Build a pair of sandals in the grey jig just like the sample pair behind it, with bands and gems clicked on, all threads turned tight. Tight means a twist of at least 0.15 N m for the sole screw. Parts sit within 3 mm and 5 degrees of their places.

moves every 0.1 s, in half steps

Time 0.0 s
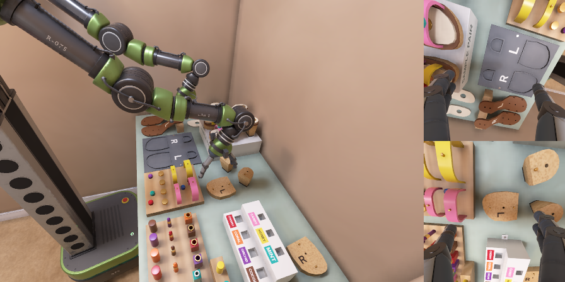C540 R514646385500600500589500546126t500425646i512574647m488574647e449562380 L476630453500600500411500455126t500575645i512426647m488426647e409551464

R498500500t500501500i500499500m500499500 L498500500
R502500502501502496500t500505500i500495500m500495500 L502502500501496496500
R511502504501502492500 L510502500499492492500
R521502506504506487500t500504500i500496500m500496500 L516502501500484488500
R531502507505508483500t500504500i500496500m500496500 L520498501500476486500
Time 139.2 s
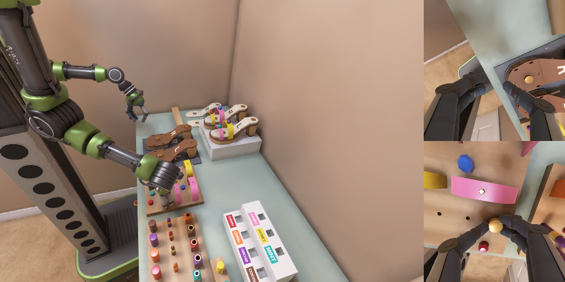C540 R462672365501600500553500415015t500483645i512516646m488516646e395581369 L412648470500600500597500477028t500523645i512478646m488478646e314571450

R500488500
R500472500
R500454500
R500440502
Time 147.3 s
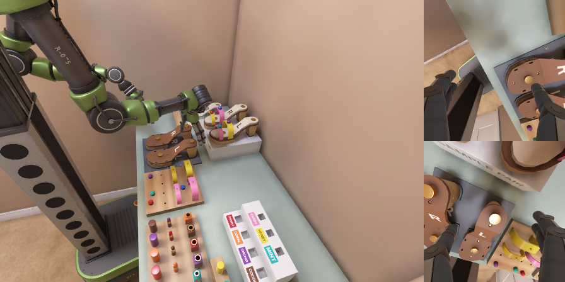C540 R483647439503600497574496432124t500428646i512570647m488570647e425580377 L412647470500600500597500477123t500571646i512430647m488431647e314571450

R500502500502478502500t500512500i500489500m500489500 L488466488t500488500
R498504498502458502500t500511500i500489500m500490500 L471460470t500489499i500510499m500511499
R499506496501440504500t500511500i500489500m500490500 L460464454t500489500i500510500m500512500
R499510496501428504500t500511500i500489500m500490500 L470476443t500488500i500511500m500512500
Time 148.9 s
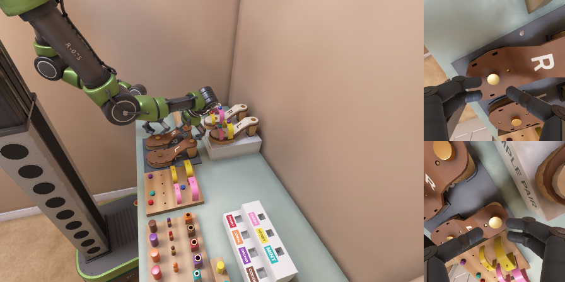C540 R483651439500600500598500482030t500476628i512524630m488524630e433577384 L436664458500600500597500476035t500526629i512474630m488475630e337580463

Rt500499501i500500501m500499500 L498518500t500500501i500501501m500500501
Rm500502501
L498502500
hold
hold
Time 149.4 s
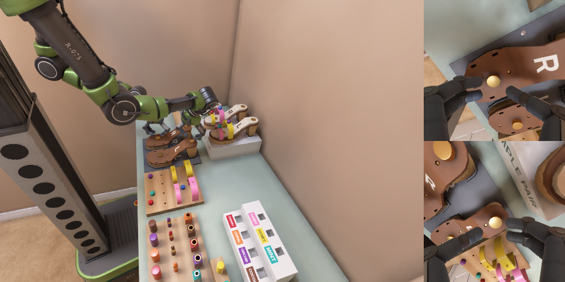C540 R483651439500600500598500482034t500474629i512525631m488525630e433577384 L436665458500600500597500476034t500526630i512474631m488475631e338580463

hold
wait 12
R500512498500496500500 L498514500
R500524498500488500500 L498524500
R501534496500468500500 L500536498
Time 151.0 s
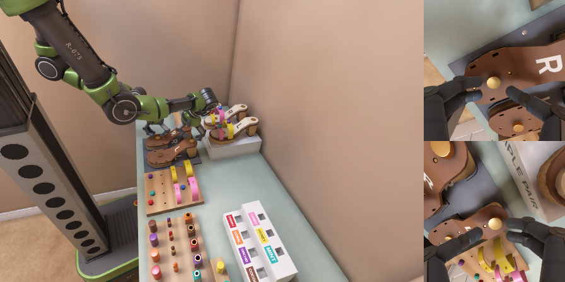C540 R483653439500600500599500485034t500474629i512525631m488525630e434577384 L436667458500600500597500476034t500526630i512475631m488475631e338580463

R498538498500448498500 L500538498
R498532498498440498500 L500536498
R498526498498442500500 L498528500
R498516498498456500500 L498518500
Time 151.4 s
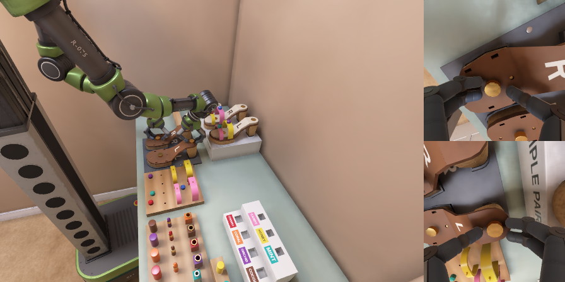C540 R483658438500600500599500516034t500474629i512525631m488525630e437575388 L436672458500600500597500476034t500526630i512475631m488475631e340581463

R498510498500472500500t500504500i500496500m500496500 L498510500t500496500i500505500m500505500
R498506500500486500500t500511500i500489500m500489500 Lt500489500i500512500m500512500
Rt500504499i500497499m500497500 Lt500496499i500503499m500503499
R498504500500498500500t500509496i500493497m500493497 Lt500493496i500505497m500505497
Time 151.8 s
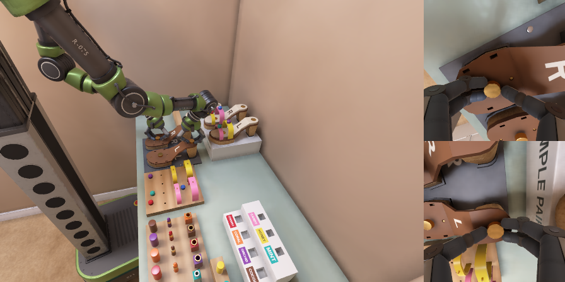C540 R483659438500600500597500525021t500481628i512519630m488519630e438574390 L436673458500600500597500476021t500519628i512481631m488481631e341581463

Rt500513492i500489494m500490495 Lt500496497
Rt500514493i500488495m500489495 Lt500493498i500506498m500506498
Rt500508497i500492497m500494498
Rt500506498 Lt500495498i500505499
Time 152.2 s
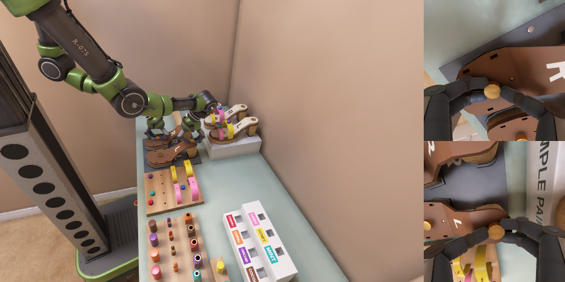C540 R483659438500600500597500525015t500484627i512517630m488516629e438574390 L436673458500600500597500476016t500516628i512483630m488483630e341581463

Rt500507497 Lt500494497i500506498m500506498
Lt500493497i500507498m500507498
Rt500509496i500491497m500493498 Lt500492496m500507497
Li500507497m500508497
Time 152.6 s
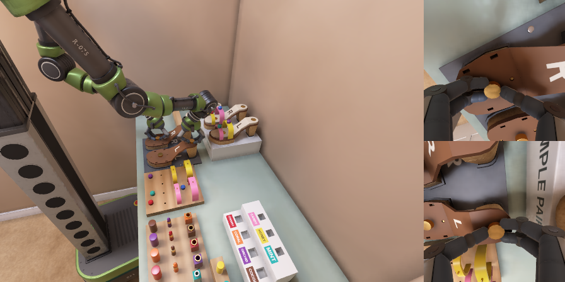C540 R483659438500600500597500525015t500484627i512516630m488515629e438574390 L436673458500600500597500476015t500516628i512483630m488484630e341581463

Rt500509495i500491496m500493497 Lt500491495i500508496
Rt500510495i500490496
Rm500492496 Lt500490494i500509496m500509496
R500502500500514500500t500510494i500490495 L498502500500514500500
R500502500500542500500 L498502500500542500500
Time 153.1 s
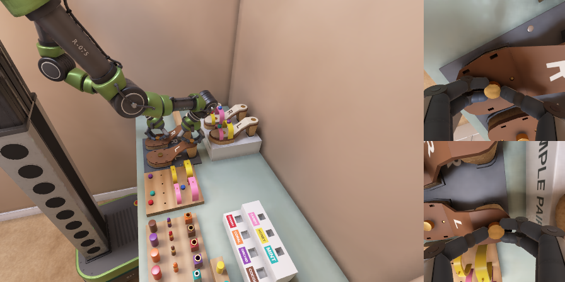C540 R483659438500600500598500522014t500484627i512516630m488515630e438574390 L436673458500600500596500473015t500516627i512484630m488484630e341581463

R500502500500568500500t500511494 L498502500500568500500t500489494i500510496m500509496
R500502500500592500500i500489495m500491496 L498502498500592500500
R500502500500612500500t500512493 L498502498498612500500t500488493m500510495
R500502502502628500500 L498502498498628500500
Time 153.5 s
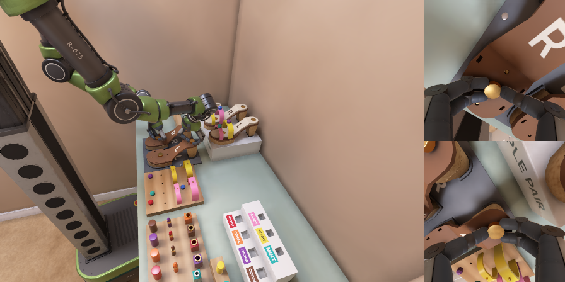C540 R483659438501600499596499471014t500484627i512516630m488515629e435576385 L436673458499600501571501430014t500516627i512484630m488485630e345581461

R500502502502638500500 L498502498498638498500
R500502502502640500500 L498502498498642498500
R502502500502642500500 L498502498498644500500
R502502500502642498500 L498502500498644502500
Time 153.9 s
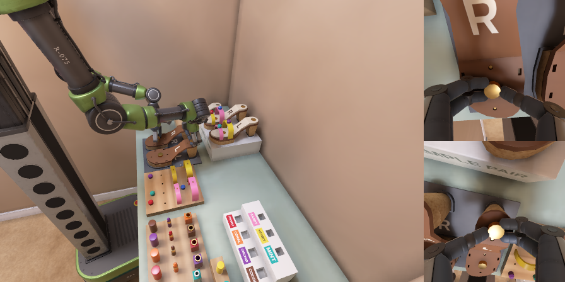C540 R483659439500600499549499413014t500484627i512516630m488515629e425580377 L435673458501600501501501400014t500515627i512484630m488485630e355582462

R502502500502644498500 L498502500500644502500
R500502500502640498500 L498502500500640502500
R502502500502632498500 L498500500500632502500
R500502500502618498500t500508496i500491496m500493497 L498500502502620502500t500491495i500508496m500508496
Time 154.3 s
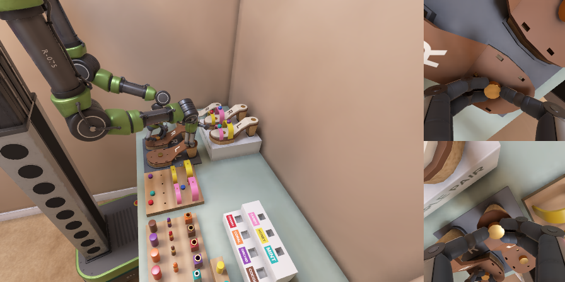C540 R483659438500600498475498403014t500485627i512516630m488515629e415582370 L435673458501600499432500426014t500515627i512484630m488485630e367581464

R502500502505584497500t500503499i500497499m500497499 L498498502502586502500t500497499i500503499m500503499
R500498502503542496500t500499500i500501500m500501500 L500496500502542502500t500501500i500499500m500499500
R500498502502482498500t500498500i500502500m500502500 L500496500502482502500t500502500i500498500m500498500
R498498500500434500500t500497500i500503500m500503500 L500498498500434500500t500503500i500497500m500497500
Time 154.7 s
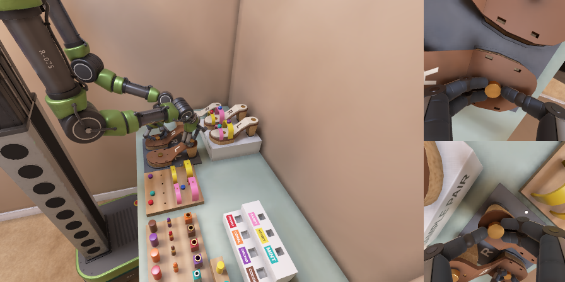C540 R483658439500600500456500410019t500482628i512518631m488517630e412582368 L435672458500600500419500441019t500518628i512482630m488482630e372581463

R498500500500396500500i500503500m500503500 L500502500500396500500t500503499i500497499m500497499
R498500502500374500500t500498500 L500502498500376500500
R498500502502364500500t500499499 L500502500500364500500t500501500i500498500m500498500
R498498502502358500500 L500502498500360500500t500501501m500498501
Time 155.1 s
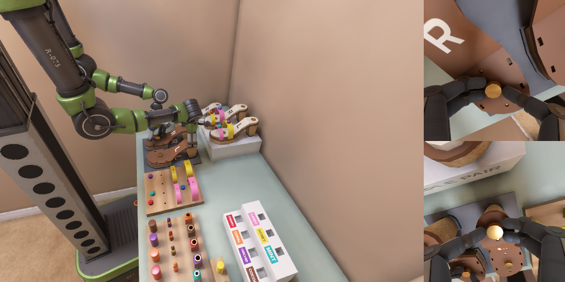C540 R483658438501600499522499402024t500480627i512521631m488520630e418581372 L436672458500600501473501404024t500521627i512479630m488480630e364582464

R498500502502358500500i500501500m500501500 L500502500498358500500t500502502i500499501
R498500500500358500500t500498502i500499500m500500501 L500502500498358500500i500500501m500500501
R498500500500358502500t500502503i500495500m500496501 L500502500498358498500t500497501i500504500m500505500
R496502499500356502500t500503502 L500502500500358498500t500496501i500505500
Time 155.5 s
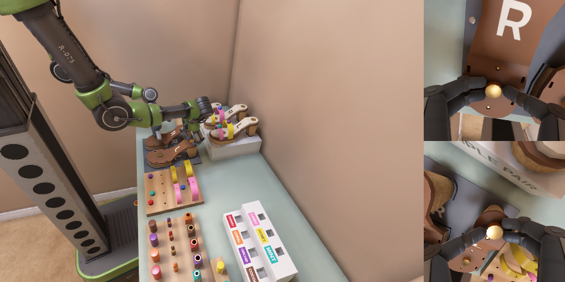C540 R483658439502600500585499447021t500480629i512518631m488518631e429579379 L436672458499600500549500413022t500520629i512481630m488481631e351582462

R496502497498366502500t500504501i500495500m500495500 L498504500500366498500t500496501i500505500m500505500
R496504497498382502500t500500499i500500499m500499499 L498504500500382498500i500505500m500504500
R498504498498396502500t500505497i500496498m500495497 L498506500500396498500t500497498i500502499m500502499
R498504498498436502500t500511493i500492495m500492495 L500506500500436498500t500492495i500505497m500506497
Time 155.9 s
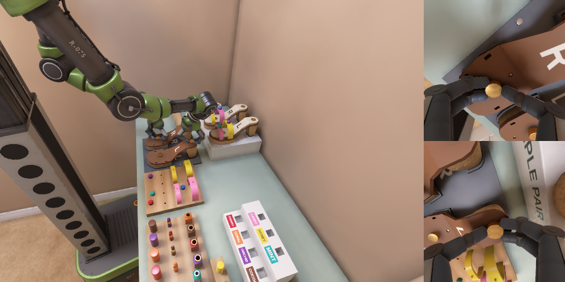C540 R483659438501600500600499510016t500482628i512516630m488515630e436575387 L436672458499600500592501461017t500518629i512484630m488484630e342581462

R500504500500492502500t500514492i500489495m500490495 L500506500500492498500t500487491i500509494m500509494
R500502500500544500500t500512493 L498504500500546498500t500487492m500509495
R500502500500584500500t500512493i500489495m500490496 L498502498502584498500t500487493i500510496m500510496
R500502502500610500500 L499502496500610498500m500509496
